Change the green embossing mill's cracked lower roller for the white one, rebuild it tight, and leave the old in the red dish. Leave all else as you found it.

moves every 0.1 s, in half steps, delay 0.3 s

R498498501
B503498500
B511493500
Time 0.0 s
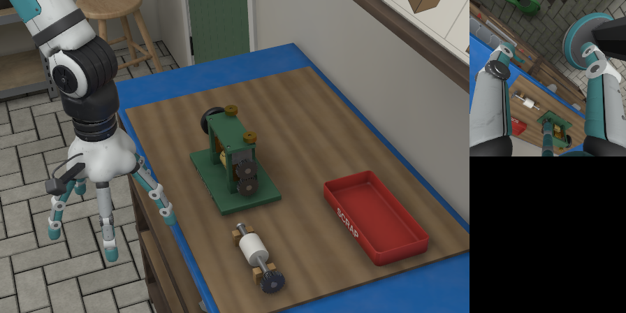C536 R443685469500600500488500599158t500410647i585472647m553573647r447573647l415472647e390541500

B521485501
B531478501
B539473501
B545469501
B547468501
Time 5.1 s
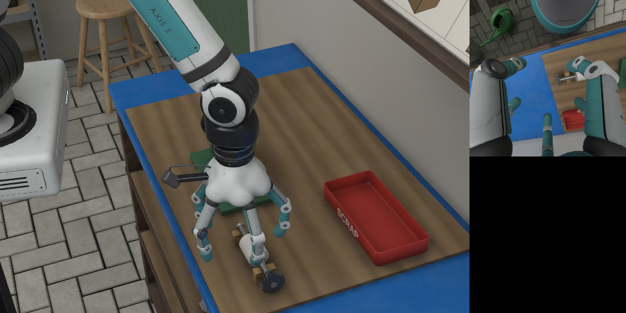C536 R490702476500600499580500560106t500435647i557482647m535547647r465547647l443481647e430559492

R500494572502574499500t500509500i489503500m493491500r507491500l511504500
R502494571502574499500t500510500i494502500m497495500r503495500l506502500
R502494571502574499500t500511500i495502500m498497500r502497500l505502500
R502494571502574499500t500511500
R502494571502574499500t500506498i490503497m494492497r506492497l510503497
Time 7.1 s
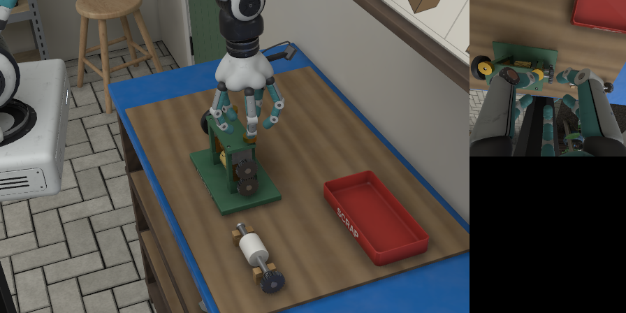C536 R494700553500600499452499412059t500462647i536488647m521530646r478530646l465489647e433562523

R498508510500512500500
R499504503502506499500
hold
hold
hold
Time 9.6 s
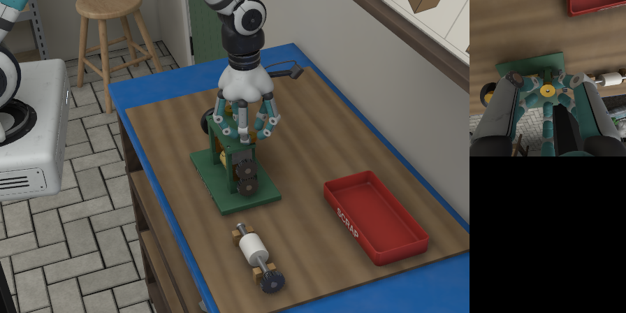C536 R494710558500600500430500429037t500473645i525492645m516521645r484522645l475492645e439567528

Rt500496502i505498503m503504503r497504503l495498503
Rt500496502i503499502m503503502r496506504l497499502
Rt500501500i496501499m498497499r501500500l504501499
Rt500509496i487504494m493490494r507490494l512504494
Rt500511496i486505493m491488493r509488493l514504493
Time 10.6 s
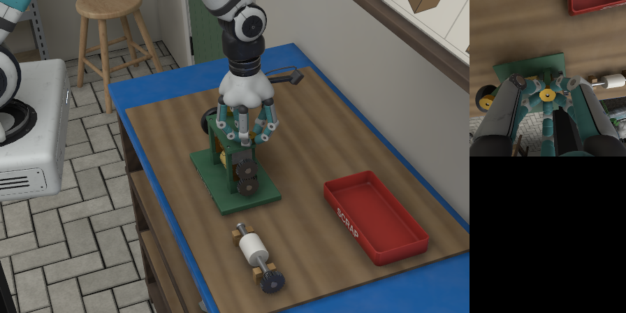C536 R495713558500600500430500429023t500479644i519494644m511516644r489515643l482495644e440569529

hold
Ri491503495r503496497l509502495
R498498496500494500500t500507497i488504494m494490495r505493496l511503494
R498498496500458500500t500508495i486505492m493488492r506492494l513503492
R499498498500418500500t500509495i485505492m493487492r507491494l514504492
R497498499501400502500t500510495i484505491m492486491r508490493l516505491
R497496499501396502500t500511494i482505489m491485490l516505490
R497498499500396500500
R497498499500396500500
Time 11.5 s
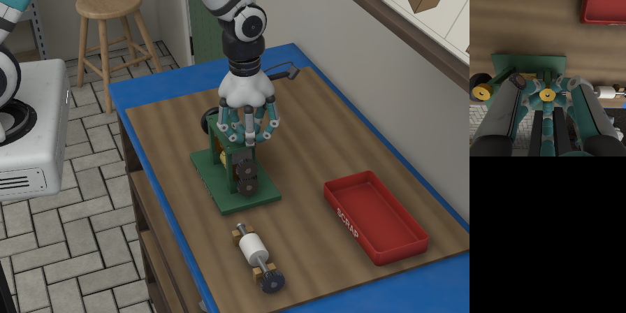C536 R495713558500600500455500411022t500479644i519494644m510515644r489514643l482494644e440569529

R497496499500398500500m492485490r508489493
R497496499500398500500
R496498500501396502500
R495498498501396502500
R495496498500396500500t500509495i483505490m492484489r508489492l517503490
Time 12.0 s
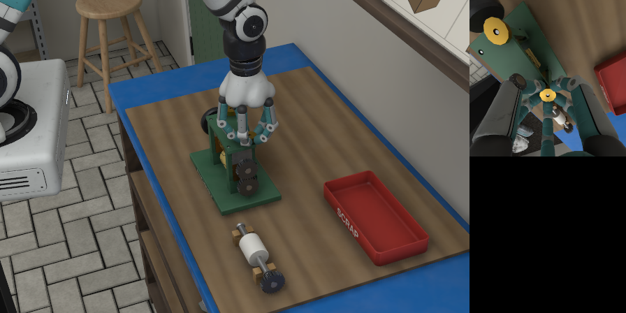C536 R495713558500600500548500412022t500480644i519494644m510515644r490514643l483495643e440569529

R495496498500396500500
R495498498501396502500
R495498498501396502500
R495496498501396502500
R492496497500396500500
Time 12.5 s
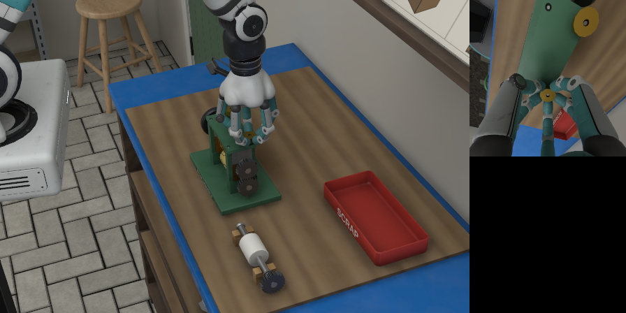C536 R495713558500600500599500490022t500480644i519494644m511516644r490515643l482495643e440569529

R492498497500398500500
R494498496500398500500
R494496496499396503500
R494496496498396501500
R494498496500396500500
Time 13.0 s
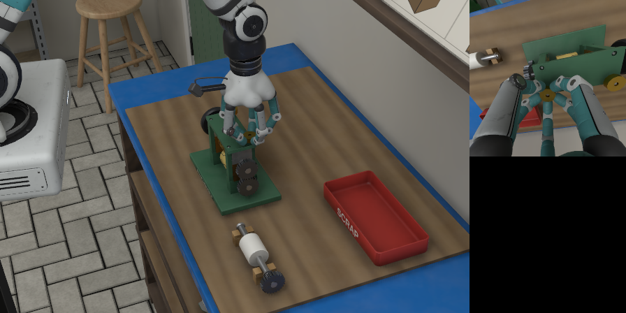C536 R495713558500600500565500576022t500480644i518494644m510515643r490515643l482495644e440569529

R493498495501396502500
R495496494501396502500
R496496496500396500500
R496498496500396500500
R496498496500398500500i484506490m493484490r509489492l518502489
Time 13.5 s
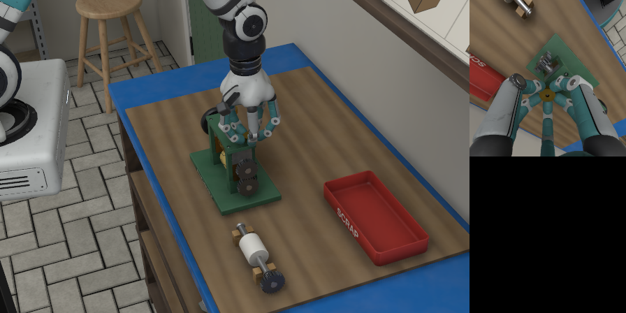C536 R495713559500600500473500596022t500480644i518494644m510515643r489514643l482495644e440569529

R497496495500398500500i485506491m493485491l517502490
R497496495500396500500t500507497i488505494m495488494r506493495l513501493
R497498495500396500500t500505498i490504495m497490495r505495496l511501494
R497498495500424500500t500504498i492503495m497491495r504496497l509501495
R498498496500466500500t500503499i494503497m499493497r503498499l507501497
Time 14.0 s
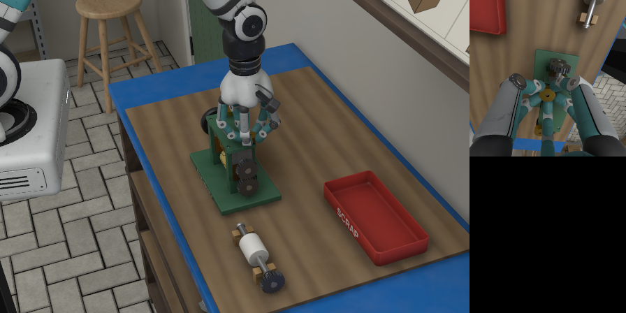C536 R495713558500600500406500533022t500479644i519494644m511515643r490514643l482494644e440569529

R498498496500492500500t500502499i496502498m500495498r502500500l505500498
Rt500501499m500496498r501501500
Rt500501500i498501499m500497499r501501500l503500499
Rt500501500i499501499m499499499l502500499
Rt500501500i500501500m499501500r500499500l501500500
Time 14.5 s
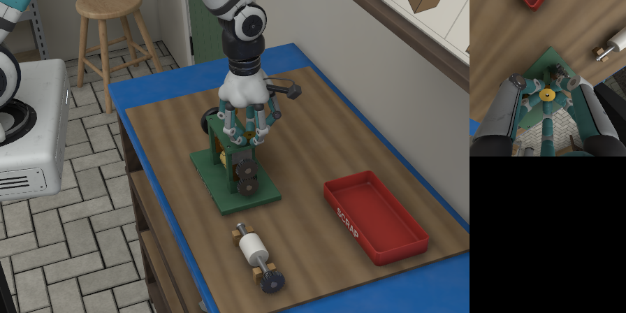C536 R494712558500600500402500479024t500478645i519494644m511515644r489515643l482493644e440568529

Rt500500499i501500500r500499500l500500499
Rt500499500m500501500r499500500
Ri501499500m500501500l499500500
Rt500499500
Rm500501500
R499498498500528500500
R502498499500570500500
R502498499500596500500t500501500
R499498498500604500500
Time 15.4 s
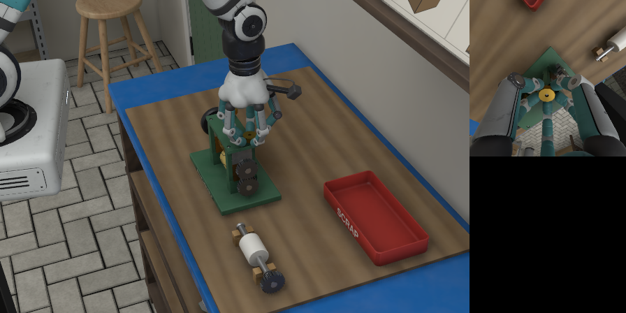C536 R494713558500600500402500482027t500476645i521493645m512516644r488516644l479493645e440568529

R499498498500606500500
R499498498500608500500r500500499
R498498496500608500500
R498498496500606500500
R499498498499606498500
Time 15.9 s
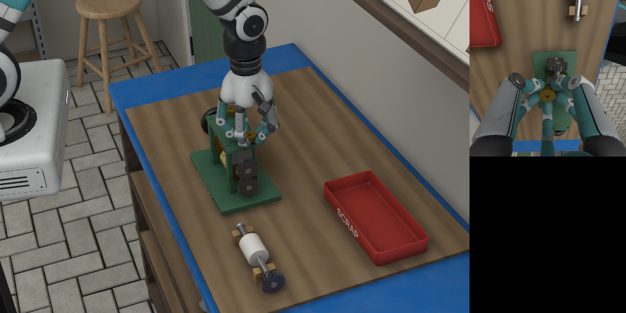C536 R495713558500600500425500566028t500477645i521493645m513517644r487517644l479493645e441569529

R499498498499606498500r501499500
R497498499500606500500
R498498496500606500500
R498498496500606500500
R498498496500606500500
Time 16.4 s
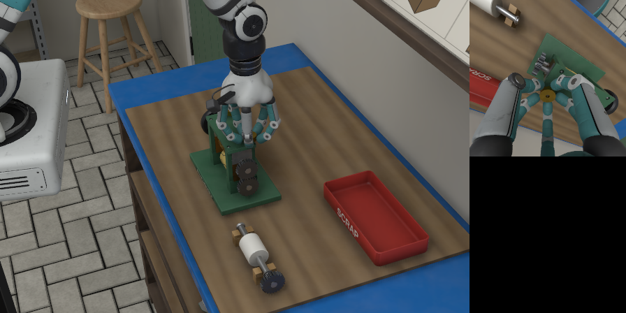C536 R495713558500600500515500599028t500477645i521493645m513517644r487517644l479493645e440569529

R497498499500606500500r500498500
R497498499500606500500r500498499
R498498496500606500500
R498498496500606500500
R496498497500606500500
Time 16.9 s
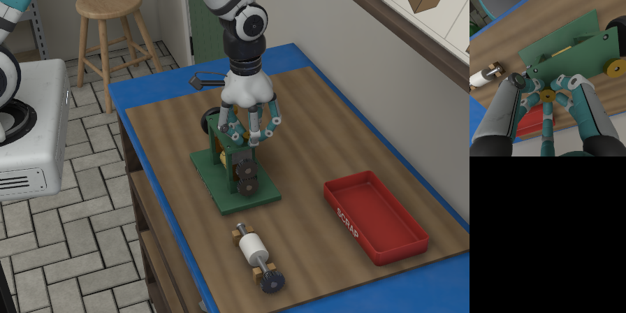C536 R495713558500600500591500541028t500477645i521493645m513517644r488517644l479493645e440569529

R497498499500608500500
R499498498500608500500
R498498496499606498500
R496498497499606498500r501498499
R497498499500606500500r500499500
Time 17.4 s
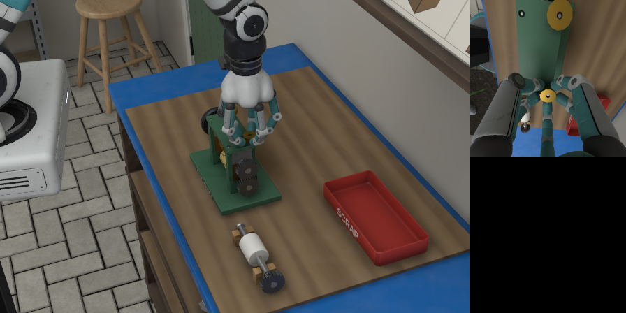C536 R495713558499600500584500445028t500477645i521493645m513517644r487517643l479493645e441569529

R499498498500606500500r501500500
R499498498500606500500t500499502i501500502m502504503r496506504l499500502
R499498498499606498500t500501502i499501502l501500502
R499498498499590498500t500502502m502504502
R497498499500550500500t500504500i496502500l504501500
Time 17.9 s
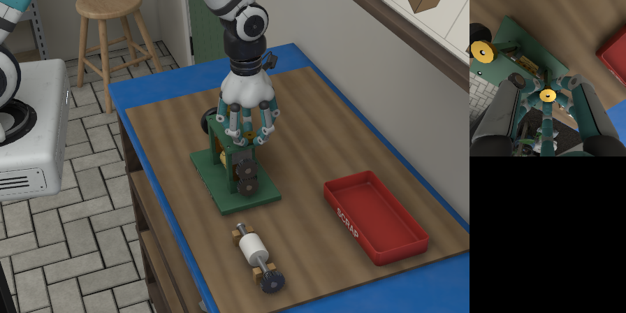C536 R495713558499600500500500400028t500477645i521493645m513517644r488516643l479493645e441569529

Rt500505500i495502500l504501500
Rt500506500i499500500r500501500l505501500
Rt500502499i496501498m498497499r502497499l503501499
Rt500506495i488503493m493491495r507491495l510503494
R497500495t500511493i481506489m489485491r511485491l516504490
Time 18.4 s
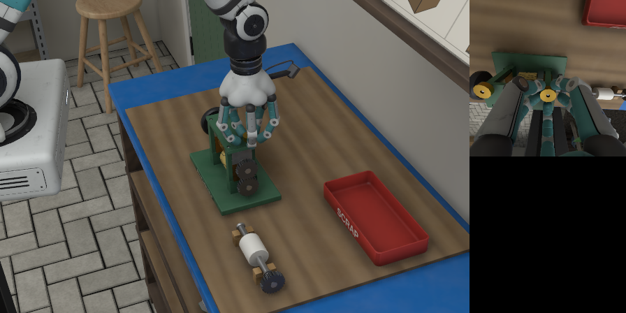C536 R495712558499600500450499413033t500480647i520494648m515521647r484522647l481494647e441569529

Rt500513493i480507488m490486491r511486491l518505489
Rr508489493l518505489
Rm492488493
hold
Rm493488493
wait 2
R497498495500456500500
R497496495500410500500
R497496495500394500500
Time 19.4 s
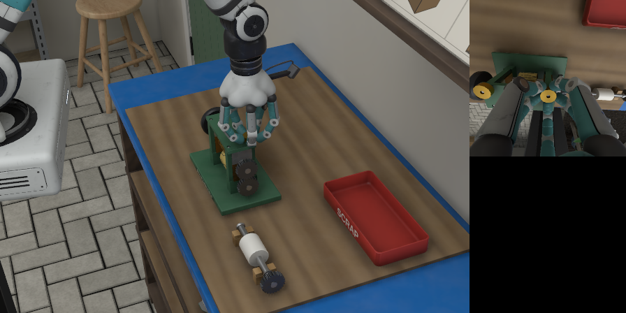C536 R495713558499600500450500413023t500482646i518494646m512516644r488516644l483494646e441569529

R498498496500392500500
R498498496500392500500
R498498496500392500500
R498496496500390500500
R500496496500390500500
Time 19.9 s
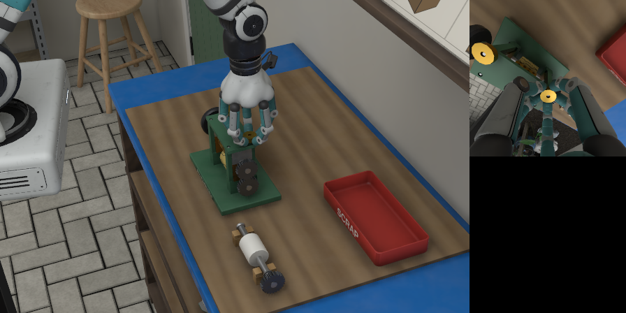C536 R495713558500600500519500402023t500482646i518494646m511517645r488516644l483494646e440569529

R500498496500392500500i481505489m494487493
R498498496500394500500
R499498498500394500500i479497489m495487493
R499498498500392500500
R499496498500392500500
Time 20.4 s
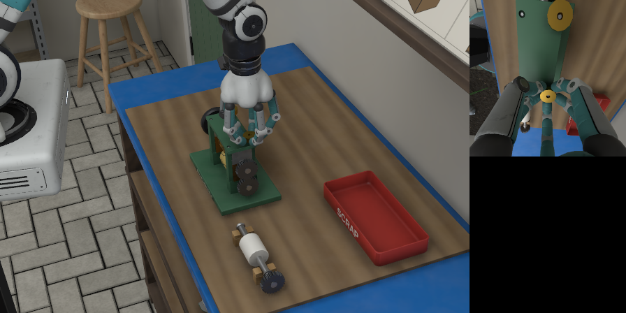C536 R495713558500600500593500463023t500482646i520499646m511517644r488515644l483493646e440569529

R499496498500394500500t500512493i479497489
R499498498500394500500
R497498499500394500500i479497489m493489493r507489494
R497496499500394500500
R497498499500394500500
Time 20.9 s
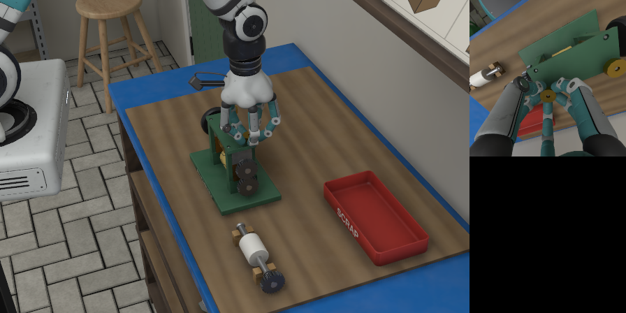C536 R495713558500600500581500558023t500482646i519497646m512516644r489516644l483494646e440569529

R497498499500392500500i479496489m493490494
R496496497500392500500
R496498497501394502500
R496498497501394502500
R496498497500394500500i479496489m493491494r506490494
